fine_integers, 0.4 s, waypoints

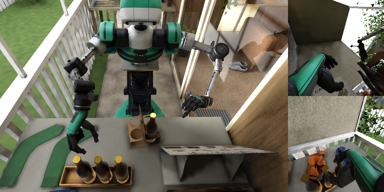R 743 -207 277, 40 41 -82, 71 -71 -1, 44, tips 15 17 124, 23 76 125, 6 76 125, -10 41 66, -22 39 60. L 548 212 219, 69 -70 -16, -2 20 -98, 57, tips 15 -10 124, 21 -83 126, 4 -83 125, -13 -83 122, -28 -85 109. Base. Camera 1022 -22 865, -67 4 -74, 3 100 3
74343,-20690,27715,-25795,-10683,-7990,4353,1508,1715,12413,2350,7565,12532,574,7571,12471,-977,4072,6626,-2164,3900,5972,54779,21194,21865,-6556,19332,-15574,5734,1473,-1050,12414,2144,-8285,12554,392,-8282,12521,-1253,-8346,12163,-2767,-8518,10938,0,0,0

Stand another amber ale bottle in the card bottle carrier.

77893,-26113,26403,-26376,-9538,-8358,4347,1473,1668,12417,2347,7569,12530,571,7576,12468,-979,4070,6581,-2137,3909,5943,54771,21194,21880,-6551,19329,-15577,5755,1477,-1027,12413,2142,-8304,12555,396,-8288,12516,-1250,-8365,12165,-2762,-8477,10936,19,-1,0
